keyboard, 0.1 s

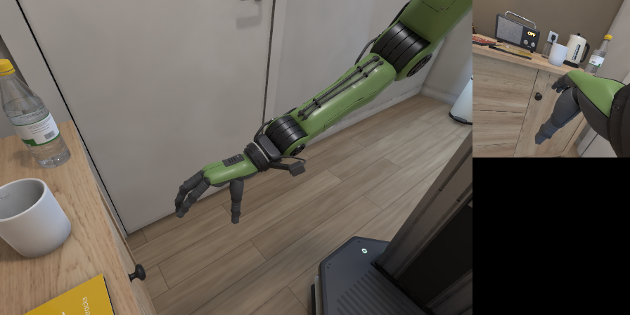R -51 420 319, -33 87 -37, -91 -40 -14, 96, tips 15 -12 123, 21 106 124, 4 106 125, -13 107 122. Camera 1170, 1 64 76, 100 -1 0

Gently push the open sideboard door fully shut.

esc
